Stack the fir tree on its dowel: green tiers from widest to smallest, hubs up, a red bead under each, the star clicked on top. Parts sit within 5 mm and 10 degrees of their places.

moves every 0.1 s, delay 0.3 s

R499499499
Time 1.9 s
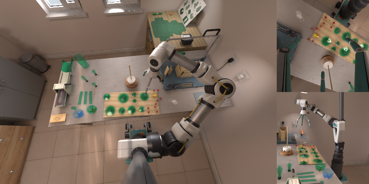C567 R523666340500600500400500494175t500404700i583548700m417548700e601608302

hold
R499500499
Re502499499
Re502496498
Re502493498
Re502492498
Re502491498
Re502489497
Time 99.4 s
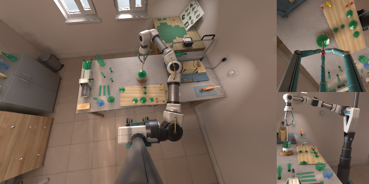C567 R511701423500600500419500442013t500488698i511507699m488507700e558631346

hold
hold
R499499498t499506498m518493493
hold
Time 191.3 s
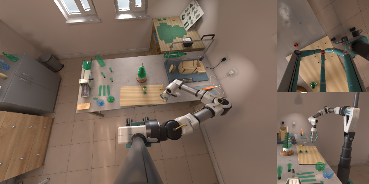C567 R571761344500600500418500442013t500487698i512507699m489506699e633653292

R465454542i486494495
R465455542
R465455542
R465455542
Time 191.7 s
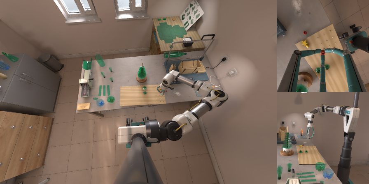C567 R560745358500600500418500442013t500487698i512507699m489506699e626647306

R465454542
R464455542e466481532
R464455541e465480530
R464455541
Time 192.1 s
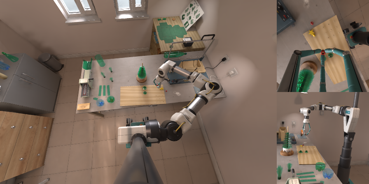C567 R548730373501600499418500442013t500487698i512507699m489506700e616641318

R465455541
R465455542
R465455542
R464455542m516493494
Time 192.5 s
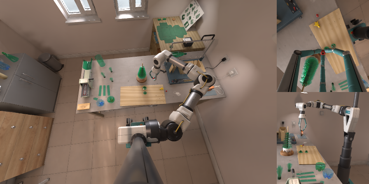C567 R537716387500600499418500442013t500487698i512507699m489506700e603635329

R464457543
R462462545
R461470547
R461483545
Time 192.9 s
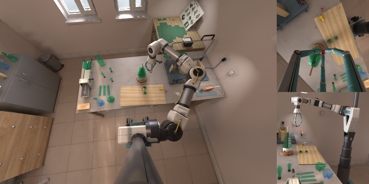C567 R526702402500600499418500442013t500487698i512507699m489506700e586630337

R465495541
R475508529
R486517516502500500500
R495516506
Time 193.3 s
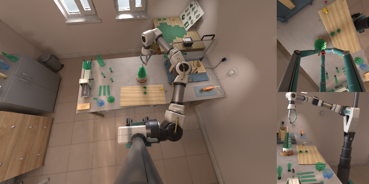C567 R514695417500600499418499442013t500487698i512507699m489507700e564629345

hold
hold
hold
Rt500508498i485494495m515491494
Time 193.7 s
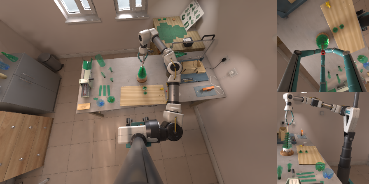C567 R511699422500600500418500442013t500487698i512507699m489507700e558632346

hold
hold
hold
R499499498
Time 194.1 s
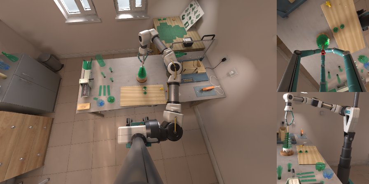C567 R511700422500600500418500442013t500487699i511507699m489506700e558632346

Ri487493495m516493494
hold
hold
R499499498m517494494
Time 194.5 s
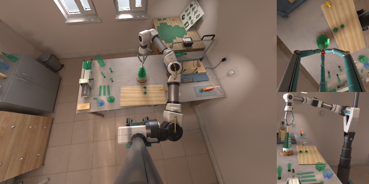C567 R510700422500600500418500442013t500487699i511508699m488505700e558632346

R499501497
R499503497
R500504497
R499505498
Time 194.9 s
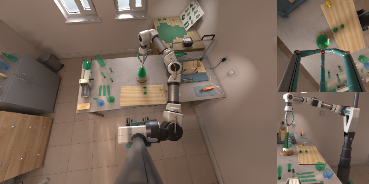C567 R510700422500600500418500442013t500487699i511508699m489506700e559632346

R499505498
R499505498
R499504498
R499503498
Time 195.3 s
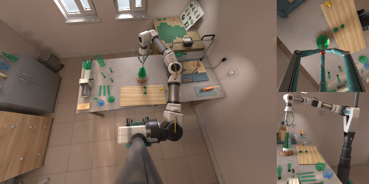C567 R511702422500600500418500442013t500487699i511508699m489506700e559633346

hold
R499497498
R499496498
hold
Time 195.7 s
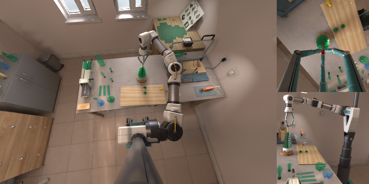C567 R511703422500600500418500442013t500487699i511507699m489506700e559634346

hold
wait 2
R499507498
R499516498
R499529498
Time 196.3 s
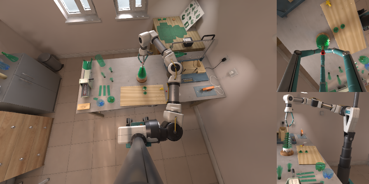C567 R511703422500600500418500442013t500487699i511507699m489506700e559634346

R499535498
R499534498i487493495m517495494
R499527498
R499517497
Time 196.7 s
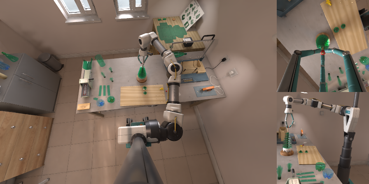C567 R511709422500600500418500442013t500487699i511507699m489506700e560637347

Rt500506498i490495497m512495496
Rt500502499i496499499m504498499
R499498498t500499500i500501500m499500500
Rt500499500i501501500
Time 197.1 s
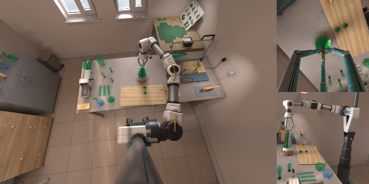C567 R511718422500600500418500442013t500487699i512506699m489507700e561641347

Rt500498500i502502500m499501500
Rt500498500i502502500m499501500
Rt500494500i505503500m494504500
hold
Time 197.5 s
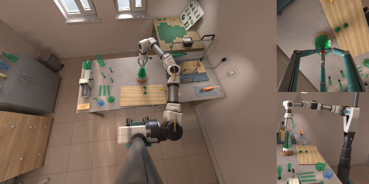C567 R511718422500600500418500442017t500485699i513507699m487507700e561641347

Ri504502500
hold
R499492496
R500483493
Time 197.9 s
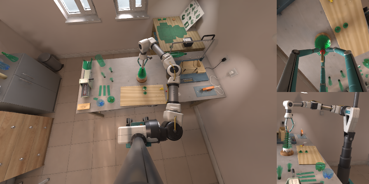C567 R511718422500600500418500442029t500479699i517510699m482511700e561641347

R502480479m500500499
R504486462
R506506452
R507529453
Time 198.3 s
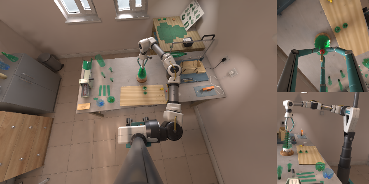C567 R511715420500600500418500442031t500479699i519511699m481511700e563639346

R508548462
R507559469
R507563473
R506564474
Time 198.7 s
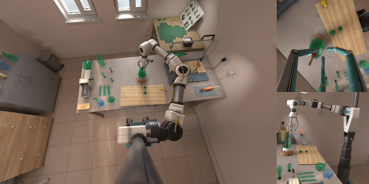C567 R513719407500600501418501442030t500479699i519511699m481511699e577639343

R507564474e514528495
R507564474e512528495
R507562472e512527494
R507559469e511528494
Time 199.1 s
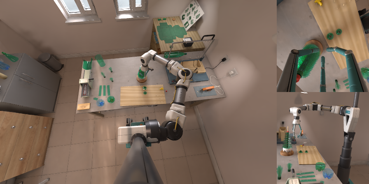C567 R515740398500600500418500442030t500479699i519511699m481511699e582649342

R507548469e512523493
R506536472e512517493
R504521480500500501500e509510495
hold
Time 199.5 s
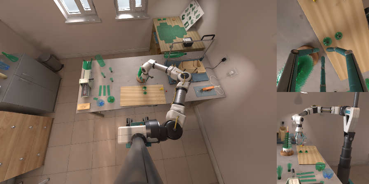C567 R518761388500600500418500442030t500479699i519511699m481511699e586657340

R500503496
hold
hold
hold
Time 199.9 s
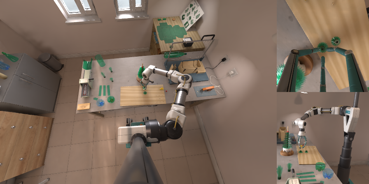C567 R519769382500600500418500442030t500479699i519511699m481511699e588659339

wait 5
R500505500
R500512501
R500518501500500499500
R500519501
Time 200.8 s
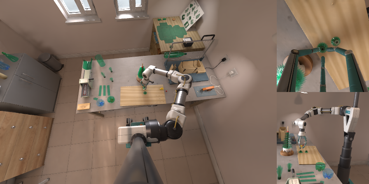C567 R519769383499600500418500442030t500479699i519511699m481511699e588660339

R500519500
R500517499
hold
R499505499
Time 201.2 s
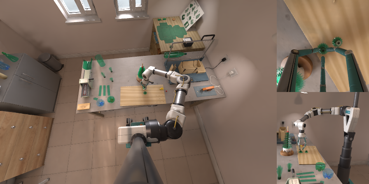C567 R519775383500600500418500442030t500479699i519511699m481511699e586664339

hold
Rt500501500i498499500m501499500
Rt500504500i496498500m503498500
hold
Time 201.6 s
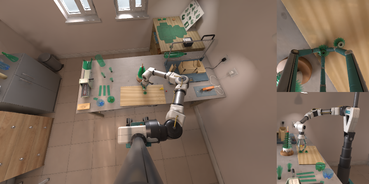C567 R520779383500600500418500442030t500479699i519511699m481511699e585665339

Rt500504500i496498500m503498500
Rt500504500i496498500m503498500
Ri496498500m503498500
Rt500504500i500500501m499500500
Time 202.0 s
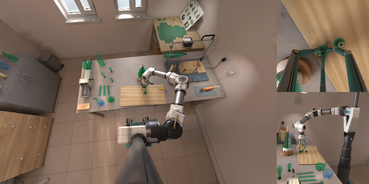C567 R519779383500600500418500442023t500482699i515509699m484510699e585665339

Rt500502499i496497498m504497498
Rt500506498i490494496m510494497
Rt500507497i488493495m514492495
Rt500505498i491496497m511495497
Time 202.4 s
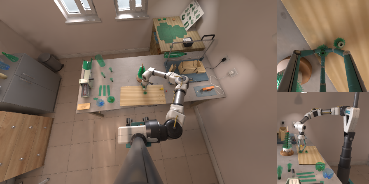C567 R519779383500600500418500442020t500485699i514508700m484509700e585665339

Rt500505498i492497497
Ri491497497
Rm510494496
hold
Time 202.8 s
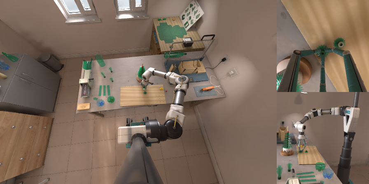C567 R520779383500600500418500442017t500486698i512506699m486508699e585665339

Rt500506498i490497497m511494496
hold
R499493499
R499482499
